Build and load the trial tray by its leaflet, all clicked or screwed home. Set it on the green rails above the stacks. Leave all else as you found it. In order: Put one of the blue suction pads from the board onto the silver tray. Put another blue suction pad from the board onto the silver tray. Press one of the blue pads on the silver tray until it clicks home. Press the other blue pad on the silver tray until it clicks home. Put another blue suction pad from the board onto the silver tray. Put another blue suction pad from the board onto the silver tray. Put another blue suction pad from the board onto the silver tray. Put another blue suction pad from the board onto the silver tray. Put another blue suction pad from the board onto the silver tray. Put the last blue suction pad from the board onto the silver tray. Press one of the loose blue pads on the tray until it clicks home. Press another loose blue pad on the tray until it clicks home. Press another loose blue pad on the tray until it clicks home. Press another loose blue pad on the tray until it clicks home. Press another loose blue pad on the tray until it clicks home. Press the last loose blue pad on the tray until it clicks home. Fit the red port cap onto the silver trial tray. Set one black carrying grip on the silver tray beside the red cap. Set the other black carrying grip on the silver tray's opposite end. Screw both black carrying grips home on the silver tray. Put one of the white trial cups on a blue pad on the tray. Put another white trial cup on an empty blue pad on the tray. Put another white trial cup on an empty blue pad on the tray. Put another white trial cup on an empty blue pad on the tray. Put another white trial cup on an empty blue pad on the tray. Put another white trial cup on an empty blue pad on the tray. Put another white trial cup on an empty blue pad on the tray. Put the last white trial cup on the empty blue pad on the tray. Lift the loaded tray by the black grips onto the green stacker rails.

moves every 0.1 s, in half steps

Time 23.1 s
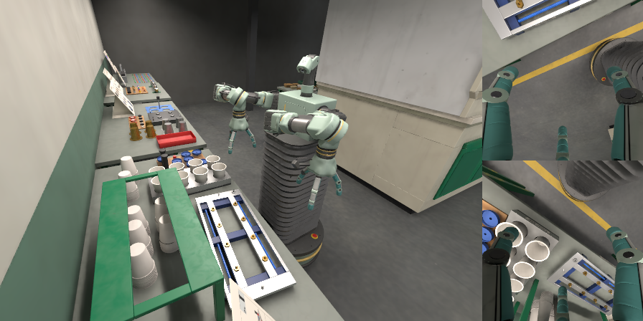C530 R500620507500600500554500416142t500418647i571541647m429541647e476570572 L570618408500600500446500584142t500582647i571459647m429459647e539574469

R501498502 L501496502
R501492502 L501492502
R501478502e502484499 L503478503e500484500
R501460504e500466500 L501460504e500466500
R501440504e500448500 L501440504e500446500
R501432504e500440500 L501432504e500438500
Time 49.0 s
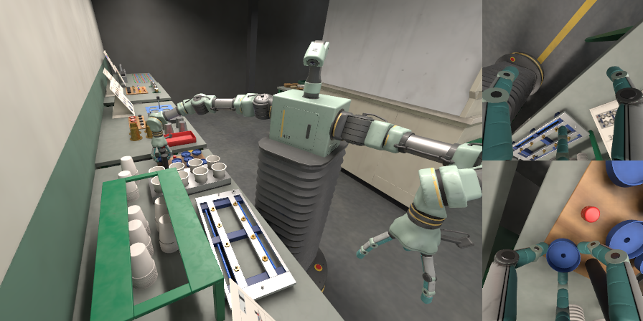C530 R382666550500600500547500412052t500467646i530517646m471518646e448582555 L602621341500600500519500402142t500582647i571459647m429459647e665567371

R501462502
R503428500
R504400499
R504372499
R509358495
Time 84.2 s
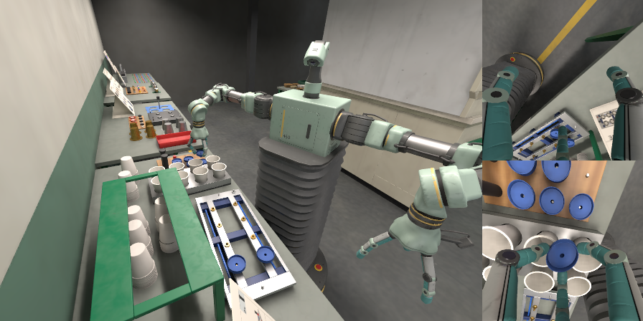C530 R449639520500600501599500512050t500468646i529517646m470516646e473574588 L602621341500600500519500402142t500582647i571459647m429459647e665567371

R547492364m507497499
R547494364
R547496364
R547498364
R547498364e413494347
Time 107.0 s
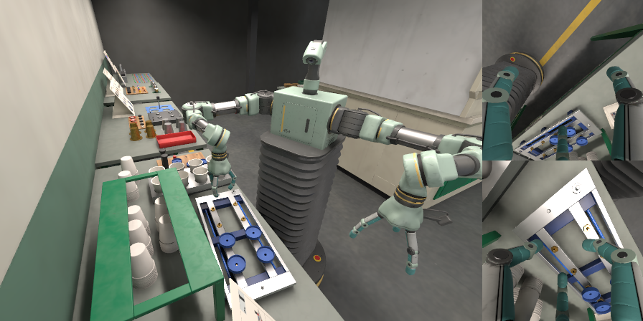C530 R480642446500600500572500430070t500457646i538521646m462521646e447579505 L604621358500600500518500402142t500582647i571459647m429459647e668567388

R413488619
R413488619
R414490616
R414490616
R414492616500502500500
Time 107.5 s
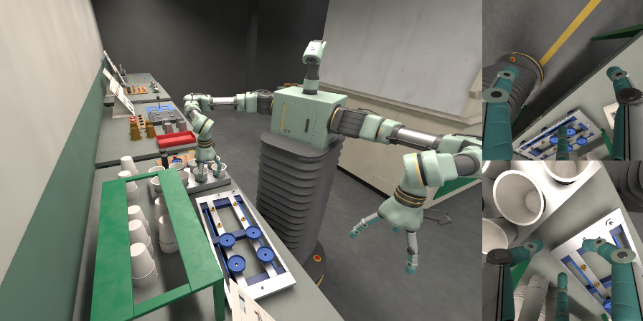C530 R462640469500600500572500430070t500457646i538521646m462521646e442577534 L604621358500600500518500402142t500582647i571459647m429459647e668567388

R412494617
R413496619
R413498619
R413498619
R414498616
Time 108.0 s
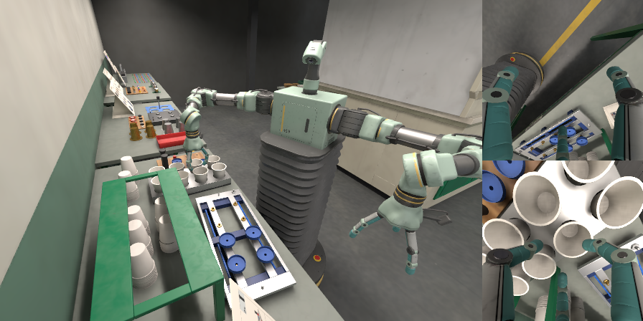C530 R445640493500600500571500430070t500457646i538521646m462521646e446575561 L604621358500600500518500402142t500582647i571459647m429459647e668567388

R414498616
R414498616
R414498616501502502500
R414500616
R415502617
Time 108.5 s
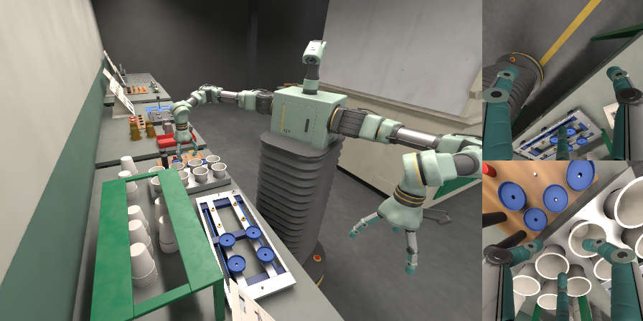C530 R427640515500600500571500429070t500457646i538521646m462521646e454574579 L604621358500600500518500402142t500582647i571459647m429459647e668567388

R415510617
R415520615
R417534611
R422548607500502500500
R436560590
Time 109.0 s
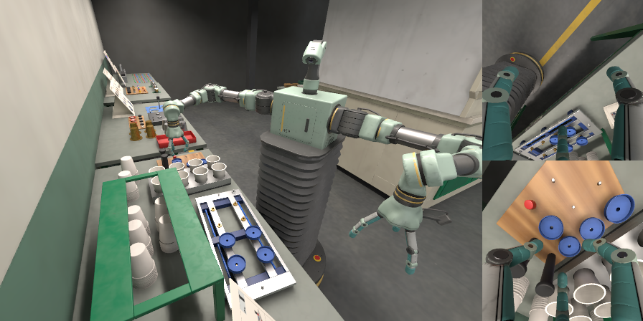C530 R410646538501600500570499429070t500457646i538521646m462521646e459574586 L604621358500600500518500402142t500582647i571459647m429459647e668567388

R458570562
R478562533
R493542513
R498518504
hold
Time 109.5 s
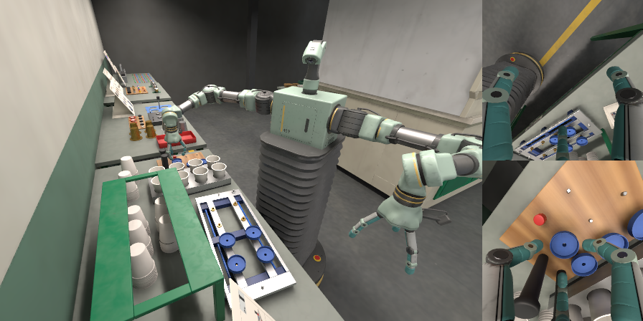C530 R406656544501600500570500429070t500457646i538521646m462521646e458576586 L604621358500600500518500402142t500582647i571459647m429459647e668567388

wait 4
R502496499
hold
hold
R506516501
R508536501
R508550501
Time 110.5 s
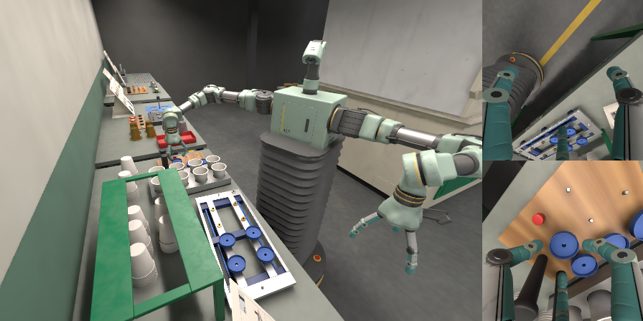C530 R406658543500600500570500429070t500457646i538521646m462521646e458576585 L604621358500600500518500402142t500582647i571459647m429459647e668567388

R506548501501500502500t500504500i497499500m504498500
R503536500t500512500i490495500m510494500
R501524502m510494500
R501512502t500511500i490495500m510494500
Rt500501500i499499500m502499500
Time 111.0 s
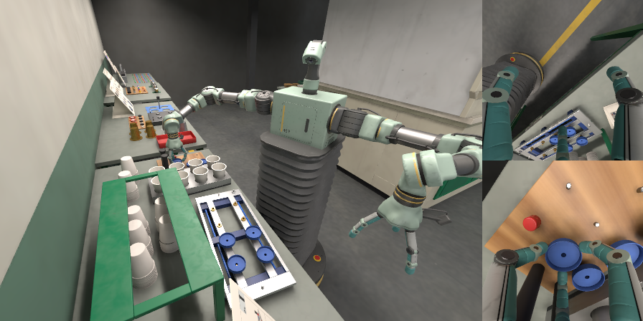C530 R406666543500600500570501429055t500466647i532518646m469518647e457578583 L604621358500600500518500402142t500582647i571459647m429459647e668567388

Rt500503499i494497499m506497498
Rt500504498i494496498m506497497
Rt500507498i491495498m508496498
hold
hold
R503484500
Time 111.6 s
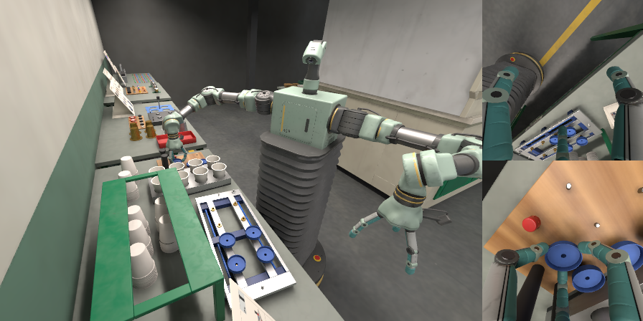C530 R406666543500600501570501429051t500467646i531517646m472516646e457578583 L604621358500600500518500402142t500582647i571459647m429459647e668567388

R504464499
R507432492
R513406482
R529396456
R545398428
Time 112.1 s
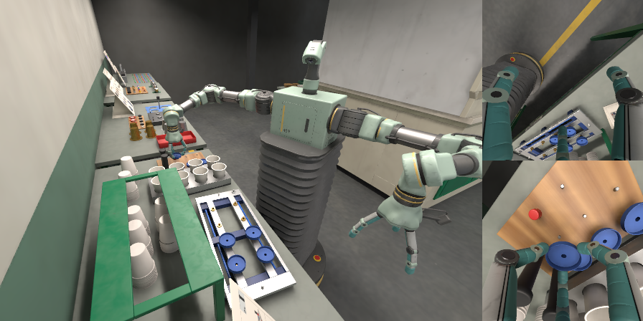C530 R409652539500600500570501429050t500467646i529517646m472517646e459575586 L604621358500600500518500402142t500582647i571459647m429459647e668567388

R559412404i495496498
R566424390
R570438382
R573450380
R574464376i496495499m504495499
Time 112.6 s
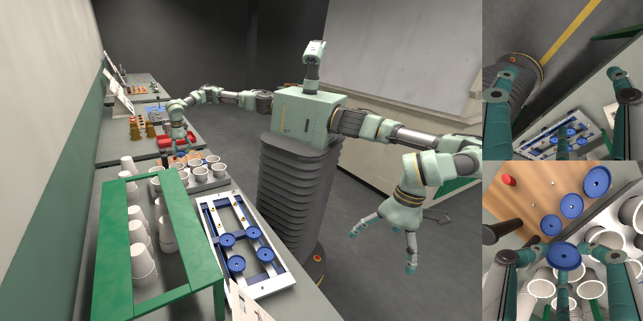C530 R422638517499600501570501429050t500467646i529517646m472517646e455574581 L604621358500600500518500402142t500582647i571459647m429459647e668567388

R576476374e456500420
R578486373
R578490373
R578494373
R576496372
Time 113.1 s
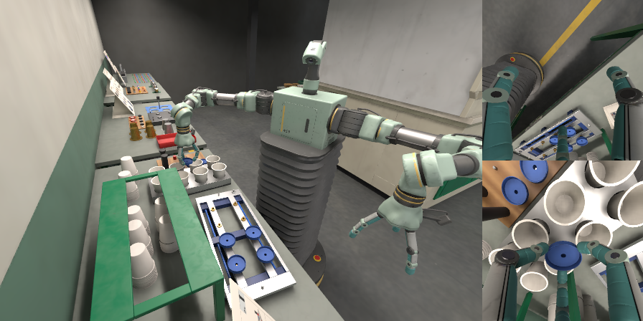C530 R437636491499600501570501429051t500467646i530516646m472515647e447575563 L604621358500600500518500402142t500582647i571459647m429459647e668567388

R576500372
R579502372
R579504372
R578504373
R578504373
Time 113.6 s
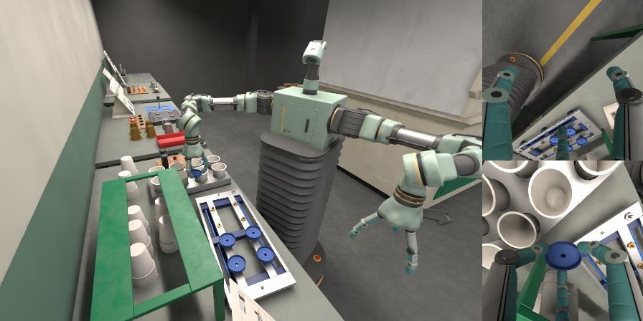C530 R452637465500600501570501429051t500467646i530517646m472515647e442578537 L604621358500600500518500402142t500582647i571459647m429459647e668567388

R578506373e508510360
R578506373
R575506373
R575506373
R575506373
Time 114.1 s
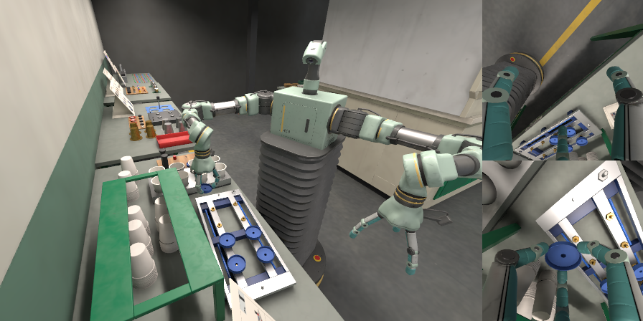C530 R467639439500600501570501429050t500467646i530517646m472515647e446580509 L604621358500600500518500402142t500582647i571459647m429459647e668567388

R578506373
R576506377
R570504387
R559504404
R539502437
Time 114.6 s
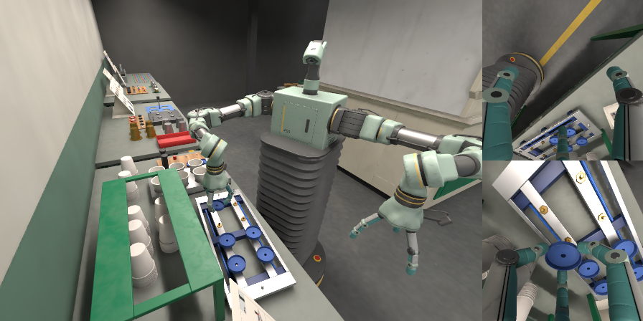C530 R481640417500600501570501429050t500467646i530517646m472515647e457581483 L604621358500600500518500402142t500582647i571459647m429459647e668567388

hold
R505498493
hold
R500496503
hold
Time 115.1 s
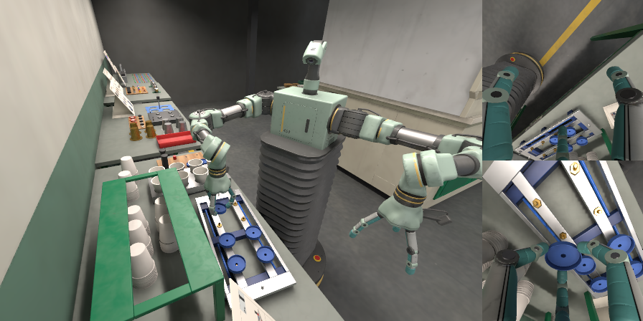C530 R483640413500600501570501429050t500467646i530517646m472515647e460581480 L604621358500600500518500402142t500582647i571459647m429459647e668567388

hold
Ri494495498m503497499
hold
R499498506
hold
hold
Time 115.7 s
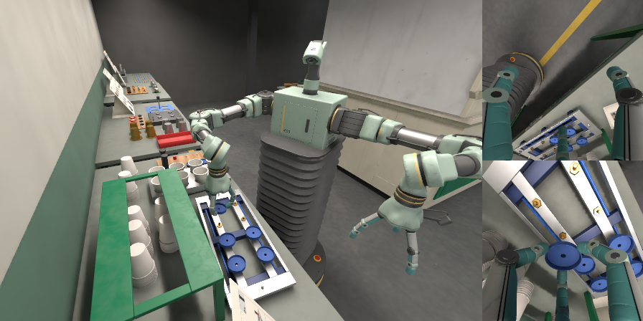C530 R483640413500600501570501429051t500467646i530516646m471515647e460581480 L604621358500600500518500402142t500582647i571459647m429459647e668567388

hold
hold
R501526504
R501552507
R502572509
R501570507
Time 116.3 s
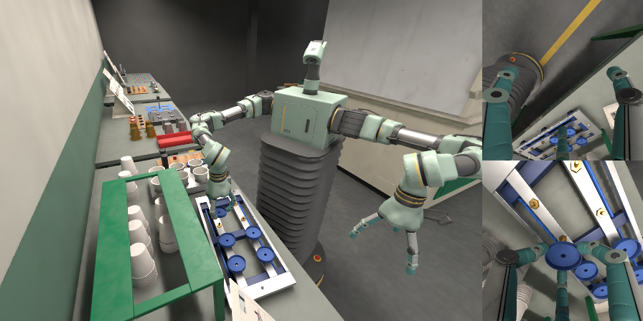C530 R483647413500600501570501429051t500467646i530517646m471515647e460586480 L604621358500600500518500402142t500582647i571459647m429459647e668567388

R499554506
R500540503
R500528503
R501522502
R500514503
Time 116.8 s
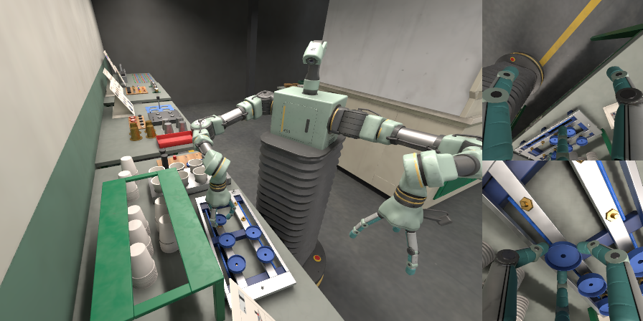C530 R483656413500600501570501429051t500467646i530517646m471515647e461591480 L604621358500600500518500402142t500582647i571459647m429459647e668567388

R501508504
hold
hold
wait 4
Rm507497498
hold
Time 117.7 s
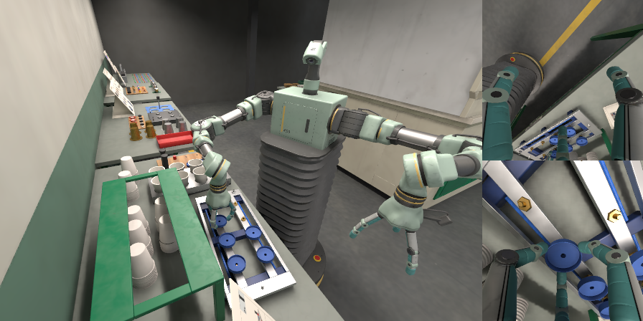C530 R483657414500600500570501429054t500466647i531517646m468516647e461592481 L604621358500600500518500402142t500582647i571459647m429459647e668567388

hold
Rt500503499i496497499m504498499
R501498504t500499500i499500500m500499500
Rt500498500i501501500m499500500
Rt500497500i502501500m498501500
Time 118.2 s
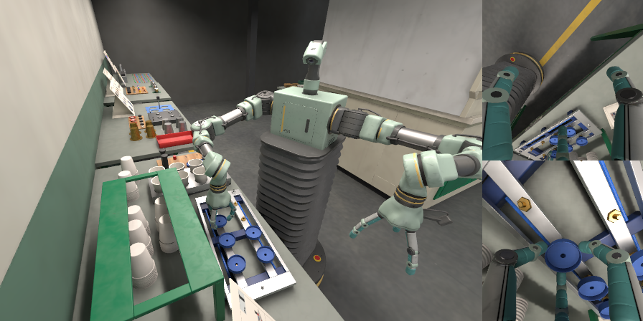C530 R483657414500600500570501429058t500464647i532519647m466517647e461592481 L604621358500600500518500402142t500582647i571459647m429459647e668567388

Rt500497500i504502500m498502500
Rt500493500i506503500m495504500
Ri504503500m496504500
hold
Rm500502499
R500496503
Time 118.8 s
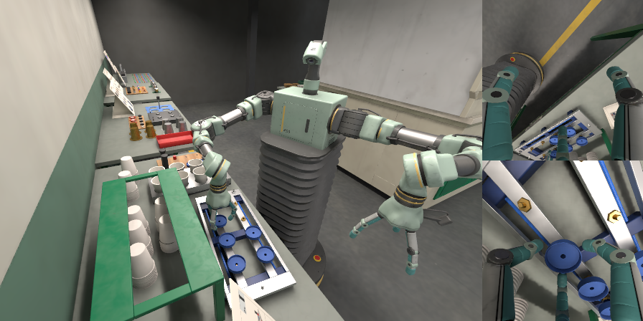C530 R483657414500600501570501429071t500457647i537522647m462521647e461592481 L604621358500600500518500402142t500582647i571459647m429459647e668567388

R500480503
R500452503
R494432521500502500500
R487428551500504500500
R476440588500506500500
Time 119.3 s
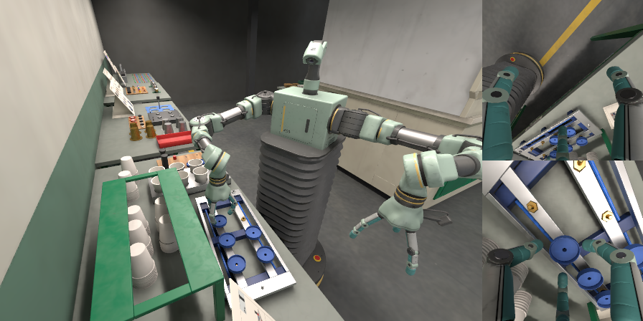C530 R483651415499600500570501428070t500457647i537522647m462522646e459587482 L604621358500600500518500402142t500582647i571459647m429459647e668567388

R469456618499508498500
R463470633499508498500
R461478639500508500500
R462482641502508499500
R463482643502510499500
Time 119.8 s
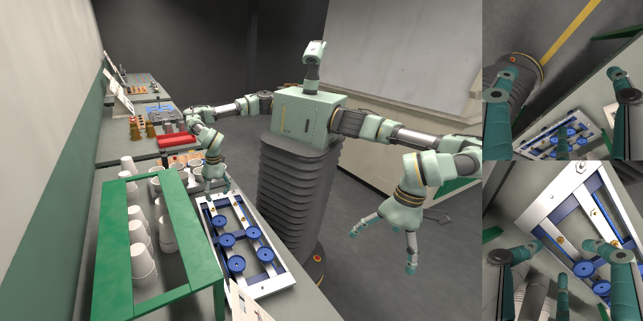C530 R476643438500600499566500425070t500457647i537522647m462522646e447584505 L604621358500600500518500402142t500582647i571459647m429459647e668567388

R463482643502510499500
R463484643500508500500
R461484642500508500500
R461486642502508499500
R461490642502510499500
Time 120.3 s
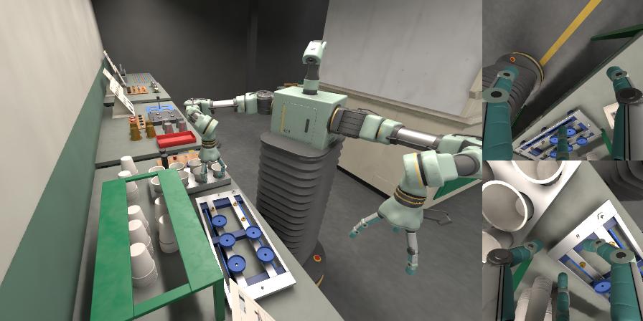C530 R468640469500600499561500421070t500457647i537522647m462522646e442582535 L604621358500600500518500402142t500582647i571459647m429459647e668567388

R462494644502508499500
R463496643500508500500
R463496643500508500500
R462496641501510502500
R461498642503510500500
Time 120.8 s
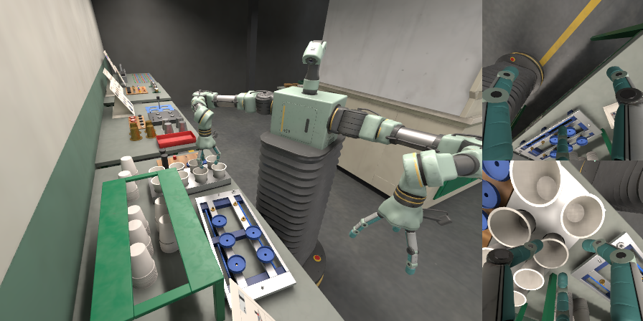C530 R460639497500600499556499417070t500457647i537522647m462522646e448579567 L604621358500600500518500402142t500582647i571459647m429459647e668567388

R462498641502508499500
R462498641500508500500
R463502643500508500500
R462510641501510502500
R466526636500510500500e584472592
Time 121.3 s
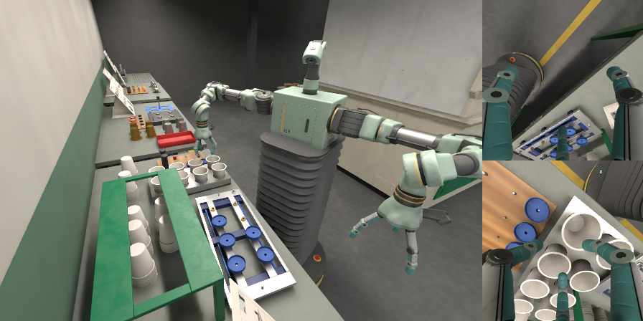C530 R452640525500600500551500414070t500457647i537522647m462522646e465571594 L604621358500600500518500402142t500582647i571459647m429459647e668567388

R467550624500508500500
R474570601500508500500
R483584568
R492574538501504502500
R498548517
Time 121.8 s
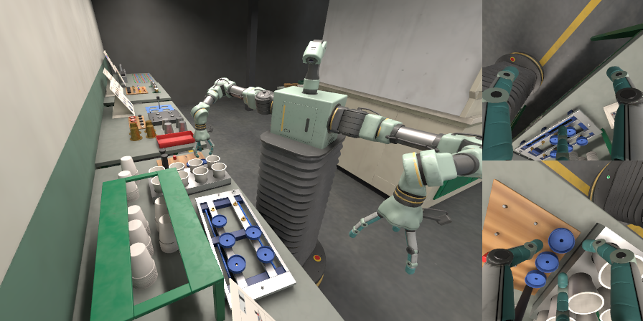C530 R447651543501600500547499412070t500457647i537522647m462522646e474569603 L604621358500600500518500402142t500582647i571459647m429459647e668567388

hold
hold
hold
hold
hold
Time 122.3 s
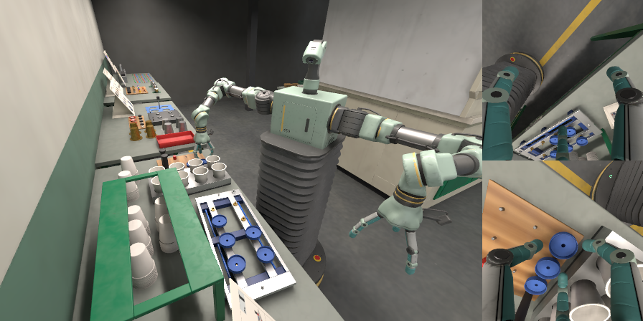C530 R447656544500600500546500411070t500457647i537522647m462522646e474569603 L604621358500600500518500402142t500582647i571459647m429459647e668567388

hold
R500498497
hold
hold
R502498499
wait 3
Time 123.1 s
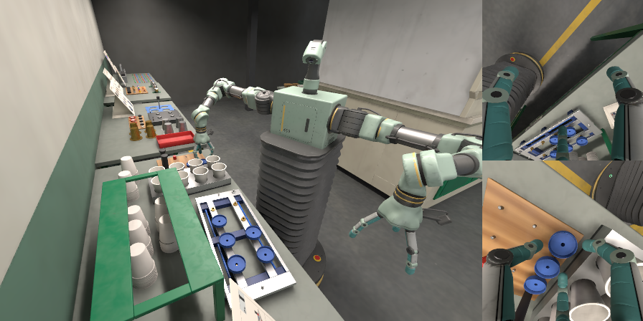C530 R447656544500600500546500411070t500457647i537522647m462522646e474569603 L604621358500600500518500402142t500582647i571459647m429459647e668567388

R503518503
R503538503
R501552504
R500550503t500504500i496498500m503498500
R500538503t500512500i490494500m510494500
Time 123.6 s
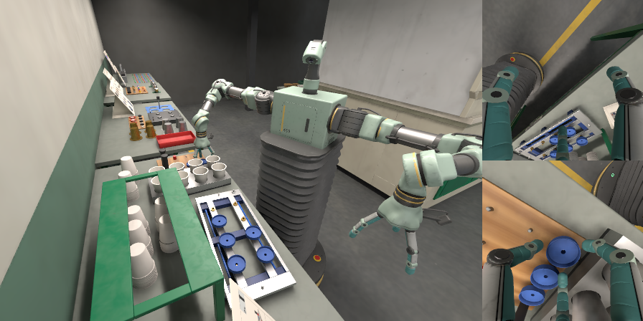C530 R446664544500600500546500411067t500459647i536521647m464521646e471570601 L604621358500600500518500402142t500582647i571459647m429459647e668567388

R501524502t500512500i490494500
R501512502t500511500i490494500m510494500
Rt500502499i498498499m501499499
Rt500504498i494496497m506497498
R501502502t500505498i493496497m507496498
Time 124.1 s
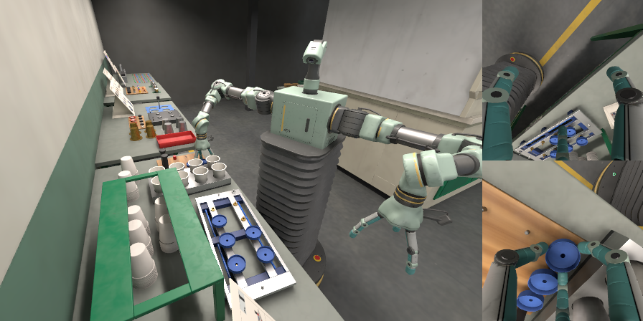C530 R447666544500600500546500411054t500466646i530517646m469518646e470571600 L604621358500600500518500402142t500582647i571459647m429459647e668567388

hold
Ri494497499
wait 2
R501486502
R501466502
R501436502500494500500
